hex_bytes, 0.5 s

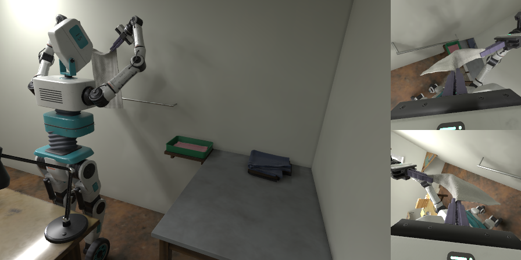R -568 38 1721, -70 68 20, 71 71 5, 3. L -760 39 1789, 73 67 -14, 53 -69 -49, 3. Base. Camera 751, 2 32 95, 100 -6 0

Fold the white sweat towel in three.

800800800800800800FFF800800800800800800F90800800800
